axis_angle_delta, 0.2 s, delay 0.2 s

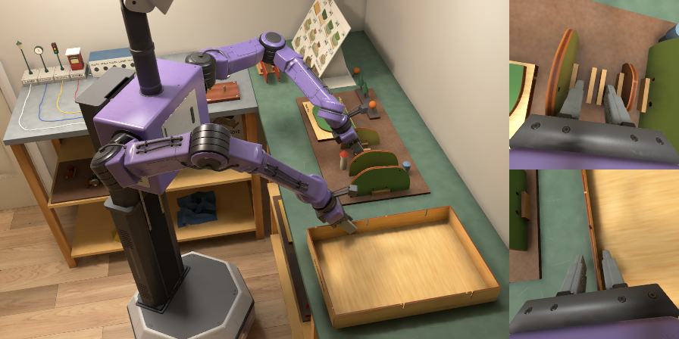R 639 16 898, 48 30 -82, 53 -85 0, 30. L 581 376 886, 44 26 -86, 51 -86 1, 36. Base. Camera 831 -1015 2053, -32 67 -67, 92 38 -6

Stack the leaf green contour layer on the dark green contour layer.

right position: -4.2 -3.5 7.6; rotation: 0.82 -0.18 0.54 3.1
left position: -4.2 -2.7 8.3; gripper: 2.4
base: 0.0 0.0 0.0
